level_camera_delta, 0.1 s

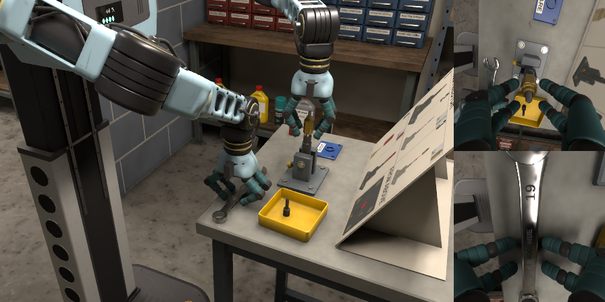R 18 582 769, 0 100 0, 90 0 -44, 29, tips 19 -23 109, 19 22 109, -19 23 109, -19 -23 109. L 171 431 826, 0 100 0, 96 0 -27, 27, tips 19 21 131, 19 -22 131, -19 -21 131, -19 22 131. Base. Camera 575, -1 51 86, 100 1 0

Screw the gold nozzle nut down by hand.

R500500500500500500501t500500501i500500500m500500500r500500500 L512501500500428499500t500500500i500499500m500500500r500499500 B500500500
